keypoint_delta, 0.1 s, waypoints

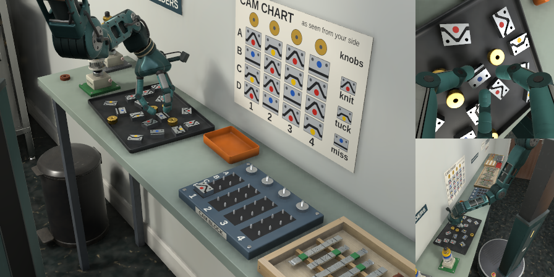R -131 688 1358, 21 91 -37, -53 -21 -82, 35, tips 0 -26 152, 23 13 152, -23 13 152. Base. Camera 729, -1 50 87, 100 1 0

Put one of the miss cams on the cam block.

R501515500503500504497498497t500499500i499500500m499501500 B500500500
